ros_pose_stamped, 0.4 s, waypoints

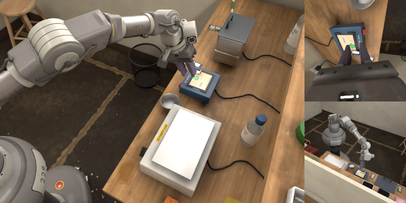R 746 157 78, 37 -19 -91, -65 65 -39, 28. Camera 450 -373 715, 16 56 -81, 96 -30 -1
pose: {position: {x: 0.7460, y: 0.1574, z: 0.0784}, orientation: {x: -0.384, y: 0.899, z: -0.162, w: 0.134}}
gripper: {position: 0.0280}

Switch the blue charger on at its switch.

pose: {position: {x: 0.7087, y: 0.1484, z: 0.0712}, orientation: {x: -0.370, y: 0.901, z: -0.208, w: 0.086}}
